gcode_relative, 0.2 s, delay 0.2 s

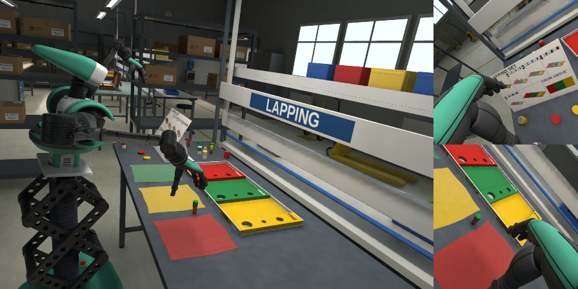R 270 -610 1033, 1 1 -100, 98 18 1, 96, tips 15 -12 123, 21 106 124, 4 106 125, -13 107 122, -28 104 102. L 436 318 1312, 0 0 -100, -100 0 0, 96, tips 15 12 123, 21 -106 124, 4 -106 125, -13 -107 122, -28 -104 102. Base. Camera -259 -1446 1491, 59 76 -27, 81 -58 11

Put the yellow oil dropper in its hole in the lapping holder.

M100 (base) 13.3 2.8 4.9
